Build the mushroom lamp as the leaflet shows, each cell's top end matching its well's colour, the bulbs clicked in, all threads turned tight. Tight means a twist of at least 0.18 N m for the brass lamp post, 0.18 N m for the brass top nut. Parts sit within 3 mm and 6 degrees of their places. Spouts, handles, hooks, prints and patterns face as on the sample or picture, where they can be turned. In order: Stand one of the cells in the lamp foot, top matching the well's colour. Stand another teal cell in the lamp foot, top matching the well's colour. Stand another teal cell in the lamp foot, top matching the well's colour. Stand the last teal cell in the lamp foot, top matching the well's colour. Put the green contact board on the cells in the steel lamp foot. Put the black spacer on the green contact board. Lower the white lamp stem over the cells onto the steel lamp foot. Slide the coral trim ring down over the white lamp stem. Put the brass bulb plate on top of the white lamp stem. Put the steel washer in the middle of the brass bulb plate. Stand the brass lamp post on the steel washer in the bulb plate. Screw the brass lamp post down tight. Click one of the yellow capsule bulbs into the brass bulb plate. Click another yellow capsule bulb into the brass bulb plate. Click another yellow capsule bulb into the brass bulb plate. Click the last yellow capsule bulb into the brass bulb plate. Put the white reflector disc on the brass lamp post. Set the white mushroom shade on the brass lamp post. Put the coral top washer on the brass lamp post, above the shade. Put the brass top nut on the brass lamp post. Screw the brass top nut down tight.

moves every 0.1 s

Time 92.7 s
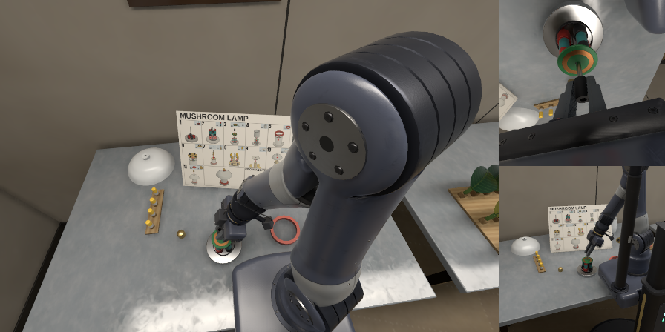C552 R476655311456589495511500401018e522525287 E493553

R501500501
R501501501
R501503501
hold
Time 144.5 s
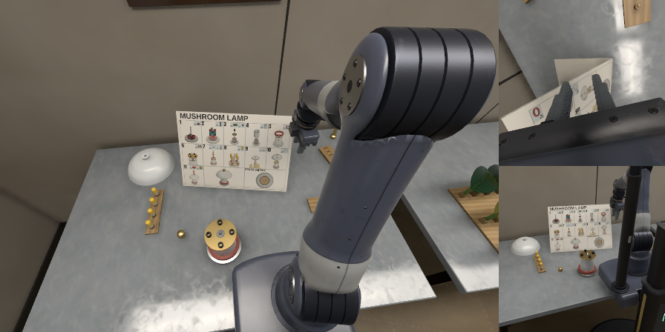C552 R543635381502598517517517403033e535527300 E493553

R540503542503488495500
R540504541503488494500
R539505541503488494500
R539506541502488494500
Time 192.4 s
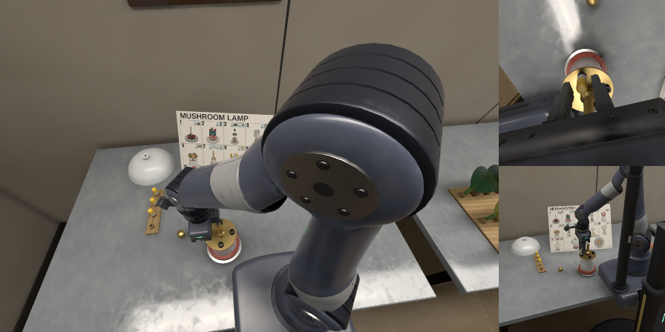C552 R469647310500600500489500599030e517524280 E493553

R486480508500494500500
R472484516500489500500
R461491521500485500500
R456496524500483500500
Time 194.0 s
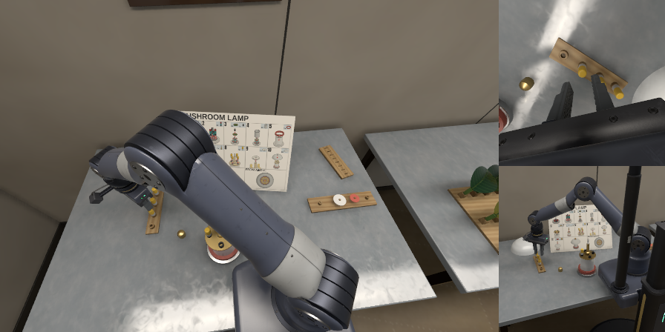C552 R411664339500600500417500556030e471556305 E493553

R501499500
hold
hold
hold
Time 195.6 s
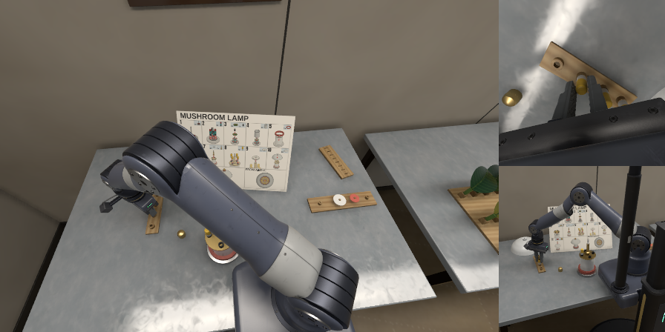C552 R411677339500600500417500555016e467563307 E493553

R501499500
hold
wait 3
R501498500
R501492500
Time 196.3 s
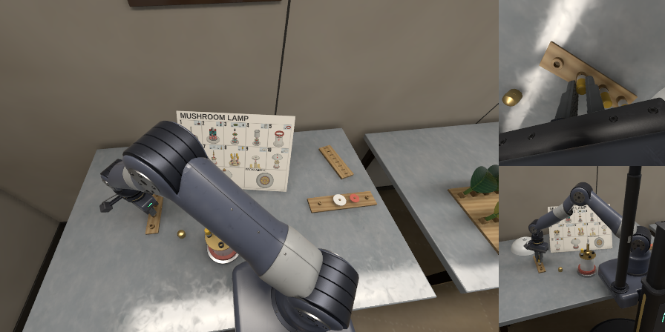C552 R411677339500600500417500556014e467563307 E493553

R503484499
R512479496500499500500
R522476493500498500500
R532473491500498500500
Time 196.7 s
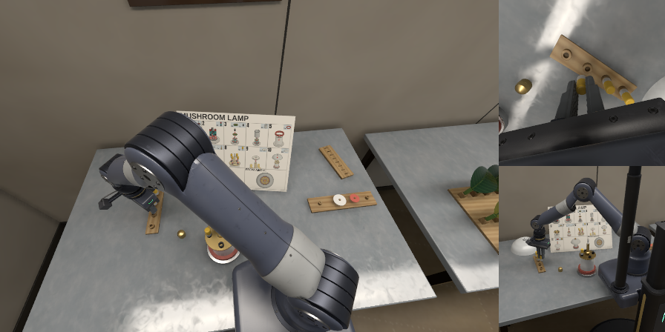C552 R415669337500600500416500554014e472556305 E493553

R539472489500497500500
R542474488500497500500
R544475487499497500500
R544476487499497499500
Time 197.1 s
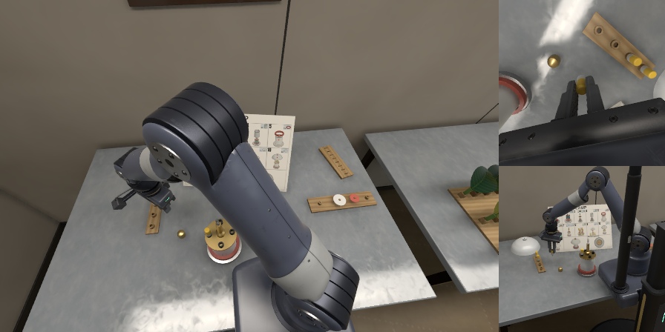C552 R432658332499600500414499551014e486541299 E493553

R544478487500497499500
R545480487500496499500
R545482487500496500500
R547483487500497500500
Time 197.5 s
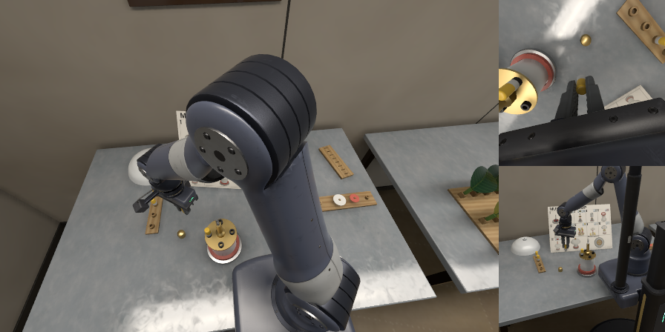C552 R451649327499600500411499546014e502531292 E493553

R547486487500497499500
R547488487500496499500
R544490487500496500500
R534496490
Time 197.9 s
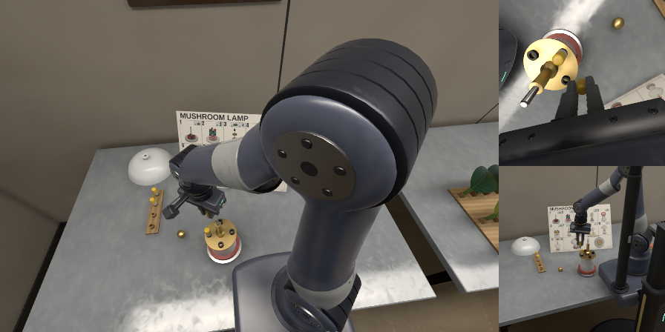C552 R471644321499600501409499541014e518525283 E493553

R521502494499499499500
R510503498
hold
hold
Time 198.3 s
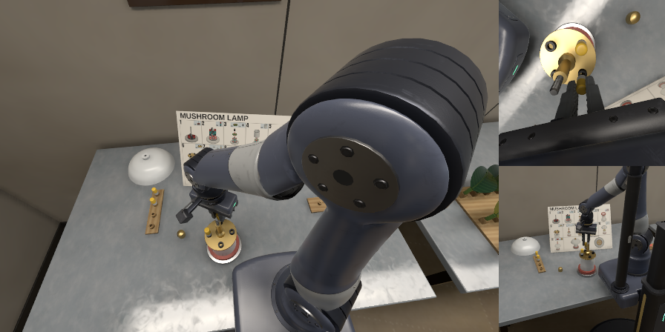C552 R476644319500600500408500540014e520524281 E493553

hold
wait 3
R501501501
hold
R501500500
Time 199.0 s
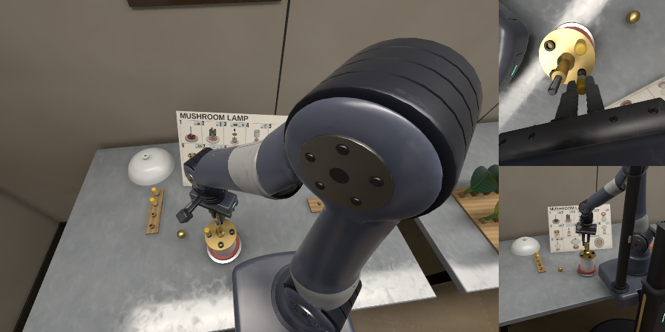C552 R476645320500600500408500540014e520524282 E493553

hold
hold
R500502499
R500505499
R500506499
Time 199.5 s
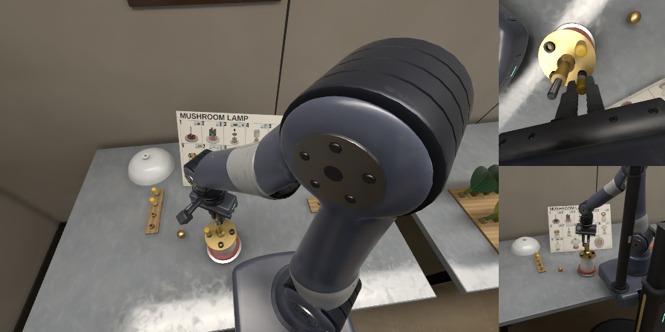C552 R476646319500600500408500540014e519524282 E493553

R500505500
R500503500
hold
hold
R501503500
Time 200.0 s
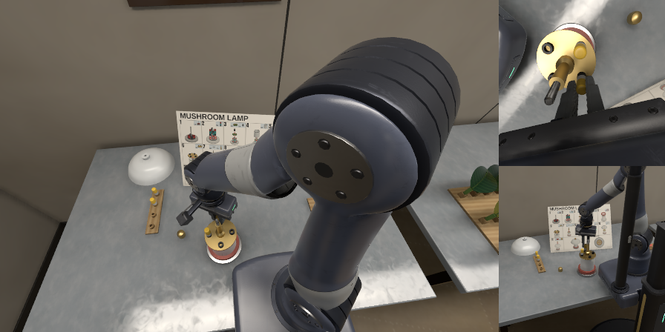C552 R476647319500600500408500540014e518525283 E493553

R501506500
R501508500
R501509500
R500513500
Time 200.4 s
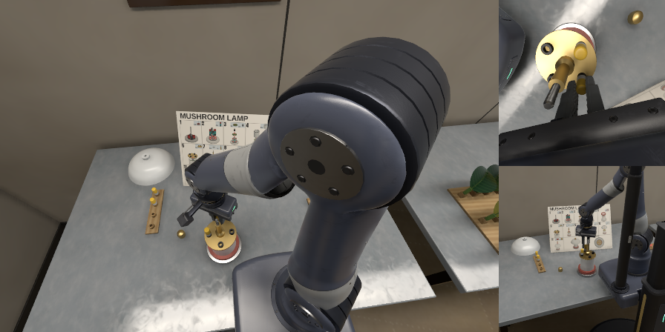C552 R476649320500600500408500540014e517525284 E493553

R500516500
hold
R501514500500500500500
hold
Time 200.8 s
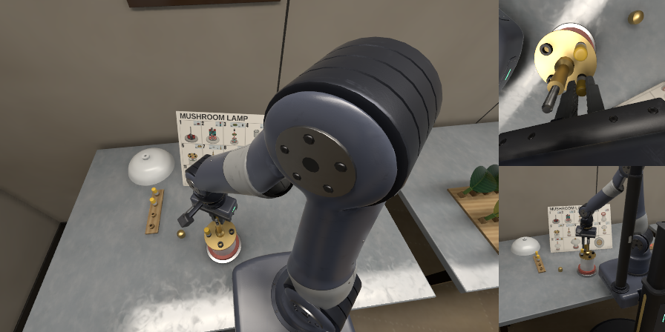C552 R476650320499600500408499540014e516525285 E493553

hold
R501508500
R501504500
R501500500
R501497500
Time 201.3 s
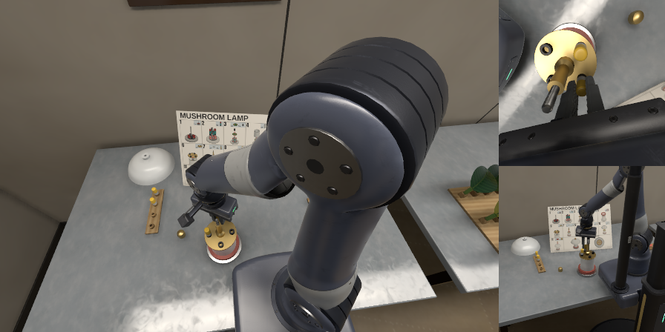C552 R476649319500600500408500540014e517525284 E493553

hold
R500496500
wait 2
R501496500500500500516
hold
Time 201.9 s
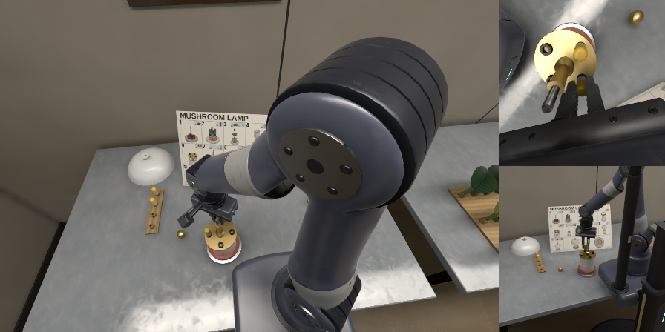C552 R476649319499600500408499540019e517525284 E493553

hold
hold
R501496500
R501487500
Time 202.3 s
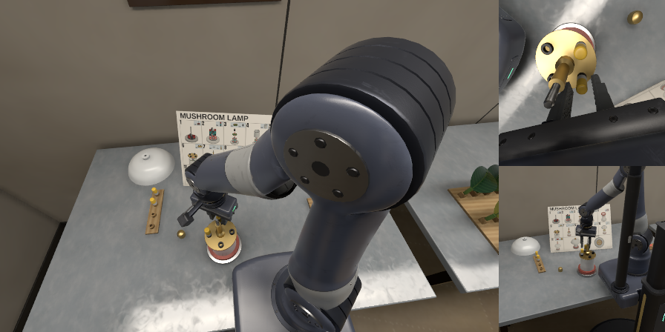C552 R476648319500600500408500540030e518525283 E493553

R493482503500499500500
R481483508500498500500
R468488514500498500500
R460493518500497500500
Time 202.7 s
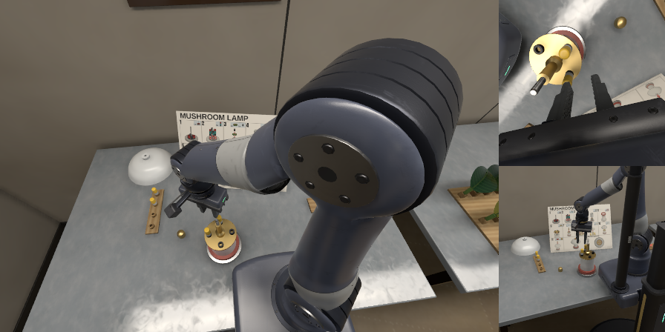C552 R468641323500600500408500538030e517525283 E493553

R456498520500497500500
R455501521500497500500
R455505521500496500500
R457509520500496501500
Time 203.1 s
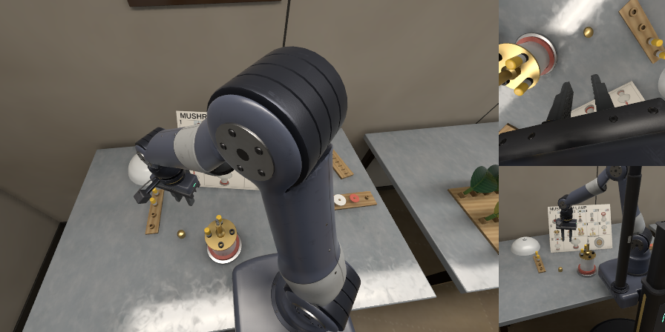C552 R449641332501600500406500533030e503530292 E493553

R457514520500497501500
R458518519500497501500
R460520517500497501500
R460523518500497501500
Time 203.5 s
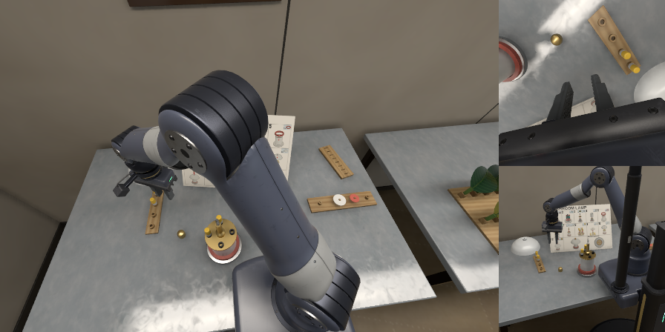C552 R430649340500600500404500529030e488541301 E493553

R462525518501497501500
R463527517501497500500
R466525515500497500500
R474521512500498501500
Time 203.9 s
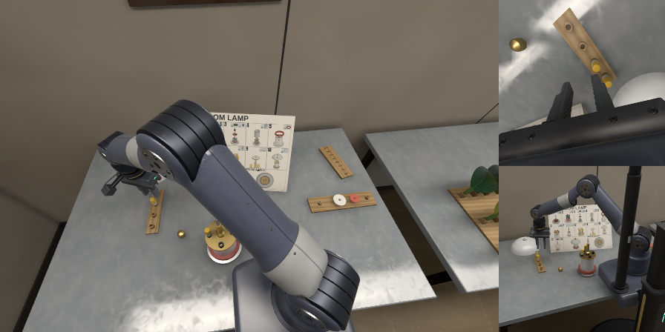C552 R414660347501600500403501525030e474556308 E493553

R483514508
R493505503
R499500500
hold
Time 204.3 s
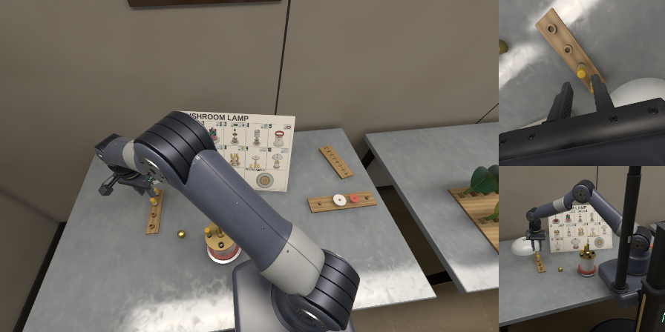C552 R409664350500600500403500524030e471561310 E493553

hold
hold
hold
R501498499
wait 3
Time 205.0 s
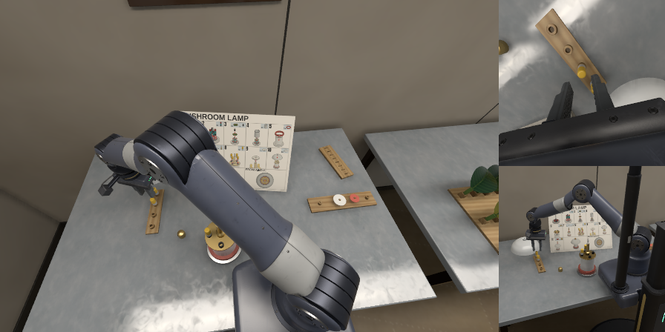C552 R409664350500600500403500524030e471561310 E493553

R501509500
R501518500
R501524500
R501524499
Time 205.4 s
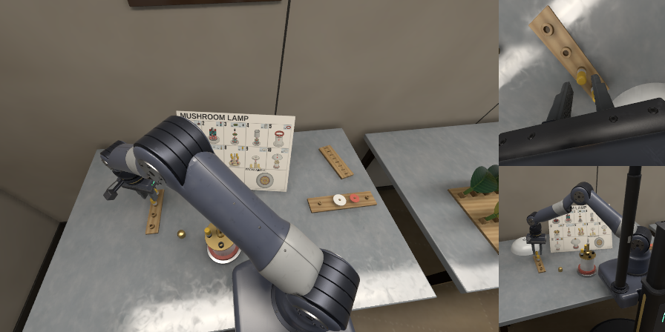C552 R409672350500600500403500524030e469564311 E493553

R501520499
R501513499
R501506500
hold
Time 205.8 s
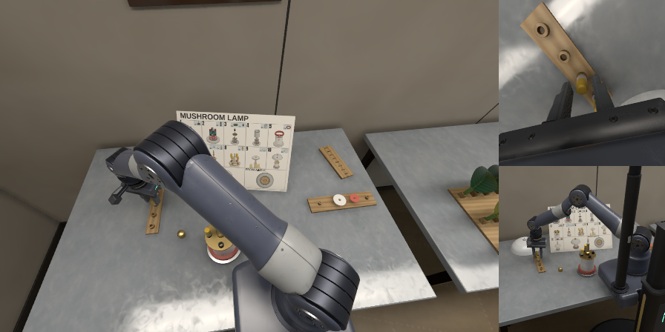C552 R410677350500600500403500524030e467567312 E493553

hold
hold
R501499499500499500470
hold
R501499500500500500500
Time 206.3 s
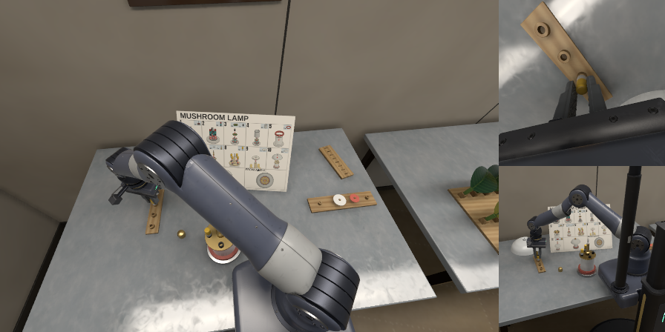C552 R410677349500600500403500523015e467567312 E493553

hold
hold
R501499499
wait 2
R501494500
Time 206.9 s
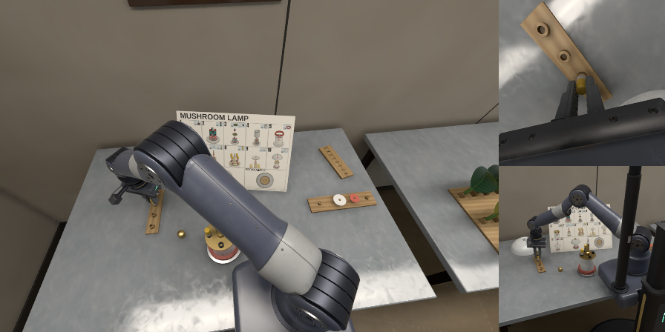C552 R410677350500600500403500524014e467567312 E493553

R501487500
R501477499
R501469499
R501462499
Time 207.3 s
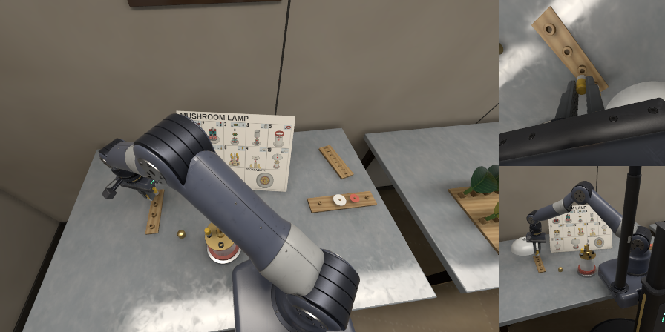C552 R410666350500600500403500524014e470563311 E493553

R501458500
R501456500
R501455500
R501455499
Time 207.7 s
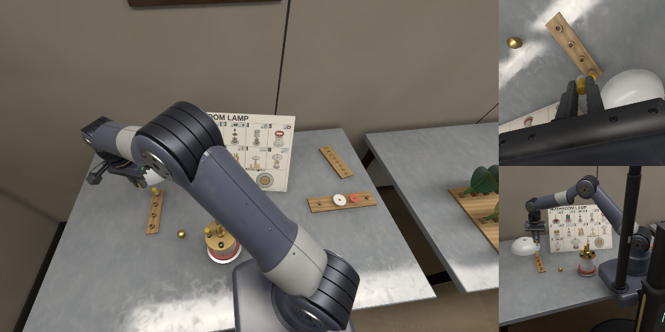C552 R410647350500600500403500523014e475555308 E493553

R500455499
R501456499
R502456499
R510464493
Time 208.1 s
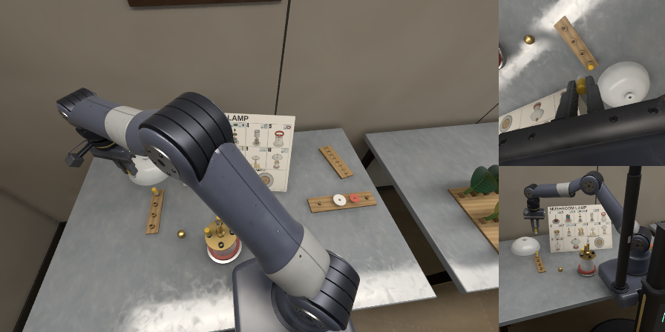C552 R410628349500600500403499523014e479549305 E493553

R524480484
R534491478
R538497475
R538500475
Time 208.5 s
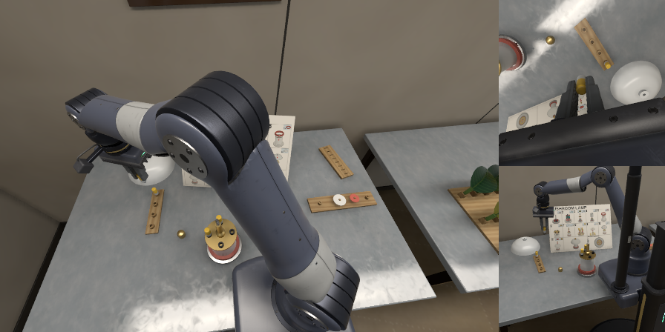C552 R424625340499600500403499523014e490538298 E493553

R538500474
R537499475
R538499475
R538499475
